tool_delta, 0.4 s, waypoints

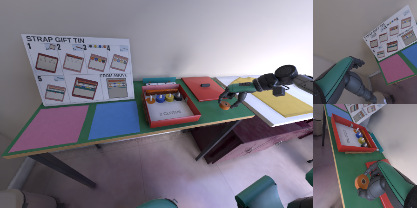R 392 335 392, 0 100 0, -83 0 56, 27, tips 15 17 124, 15 74 126, 7 44 64, -10 41 57, -21 40 52. L -439 48 118, 0 100 0, 37 0 -93, 96, tips 15 12 123, 21 -106 124, 4 -106 125, -13 -107 122, -28 -104 102. Base. Head -22 30. Camera 398, 6 68 73, 100 -9 0

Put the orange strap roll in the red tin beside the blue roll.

R542580478500500509485t500513498i501487498m500501498r500502499l500502498 L500500500 B500500500
